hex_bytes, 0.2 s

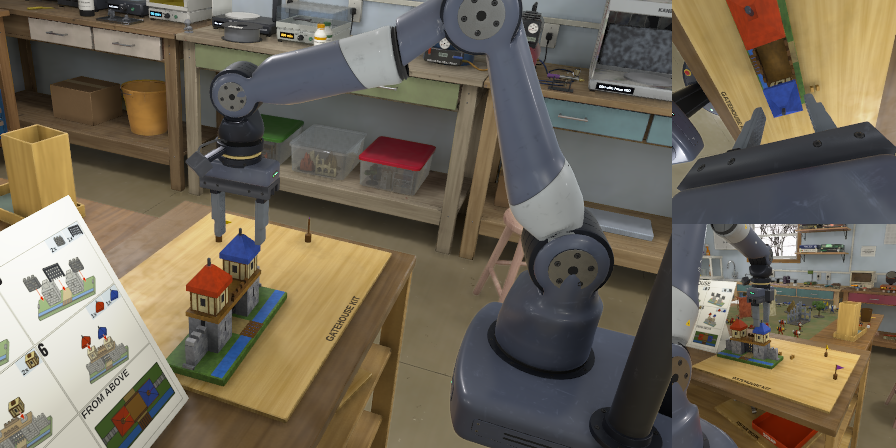R -117 460 871, 0 100 0, -96 0 29, 57. Base. Camera 622, 3 45 89, 100 -7 0

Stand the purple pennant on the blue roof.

6ED7E270F8008008008B3800800800
